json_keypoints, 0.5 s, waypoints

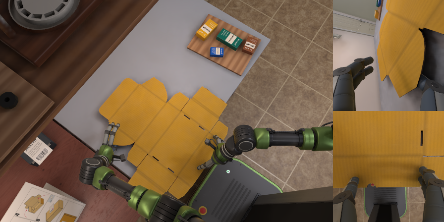R 311 -45 758, 34 -1 -94, 6 -100 3, 126, tips 0 -75 146, 12 74 147, -12 74 147. L 675 122 802, 32 -89 -33, -22 27 -94, 66, tips 0 42 146, 12 -41 147, -12 -41 147. Base. Camera 330 244 1994, 18 -26 -95, -81 -59 0
{"right": {"points": [270.4, -43.8, 870.6, 306.4, 28.3, 755.5, 315.4, -117.5, 759.7], "thumb": [0.0, -75.3, 145.5], "index": [11.5, 73.7, 146.7], "middle": [-11.5, 74.0, 146.6]}, "left": {"points": [636.5, 228.4, 841.8, 666.0, 133.8, 761.6, 684.5, 110.3, 842.1], "thumb": [0.0, 42.0, 145.7], "index": [11.5, -40.9, 146.7], "middle": [-11.5, -40.9, 146.7]}, "base": [0.0, 0.0, 0.000]}

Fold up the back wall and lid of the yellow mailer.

{"right": {"points": [275.5, -45.5, 894.7, 325.3, 28.3, 786.0, 337.5, -117.2, 791.0], "thumb": [0.0, -74.3, 146.4], "index": [11.5, 73.6, 146.8], "middle": [-11.5, 73.6, 146.8]}, "left": {"points": [638.9, 219.0, 841.0, 668.5, 124.6, 760.6, 686.9, 100.9, 841.4], "thumb": [0.0, 41.7, 145.8], "index": [11.5, -40.6, 146.4], "middle": [-11.5, -40.6, 146.4]}, "base": [-0.1, 0.1, 0.000]}
